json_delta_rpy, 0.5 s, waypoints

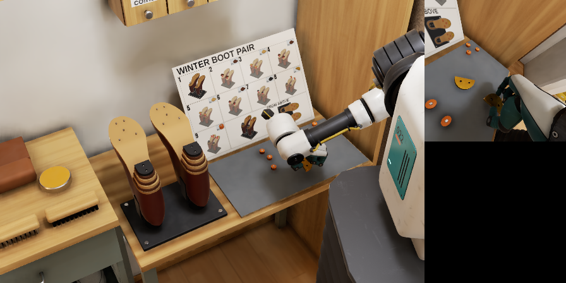R 84 -504 785, 1 0 -100, -91 -42 -1, 16, tips 17 25 107, 17 67 107, 6 45 63, -10 43 56, -22 42 51. Base. Camera 368 581 1912, -1 -73 -68, -100 6 -4

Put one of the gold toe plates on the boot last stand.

{"arm": {"position": {"x": 116.2, "y": -10.1, "z": 94.7}, "rotation": {"roll": 0.0, "pitch": 0.2, "yaw": 34.0}, "grip": 0.00, "thumb": {"thumb_x": 0.6, "thumb_y": 8.4, "thumb_z": -3.1}, "index": {"index_x": 1.1, "index_y": -7.1, "index_z": -2.9}, "middle": {"middle_x": 0.0, "middle_y": 0.1, "middle_z": 0.0}, "ring": {"ring_x": -0.1, "ring_y": 0.3, "ring_z": -0.2}, "little": {"little_x": 0.7, "little_y": -0.8, "little_z": 0.5}}}
